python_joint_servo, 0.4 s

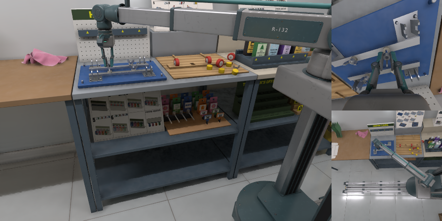R joints 39 91 218 218 0 -91 -116, 744 -567 879, 0 0 -100, 97 -24 0, 17. Torso joints 605. Base. Camera 744 518 1202, -23 -84 -49, -97 25 1
arm.servo_j([0.686, 1.584, 0.218, 0.218, 0.004, -1.584, -2.017])
arm.gripper.move(0.017)
torso.move(0.605)
base.move(0.000, 0.000, 0.000)

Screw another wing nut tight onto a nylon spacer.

arm.servo_j([0.687, 1.579, 0.218, 0.218, 0.004, -1.580, -2.016])
arm.gripper.move(0.000)
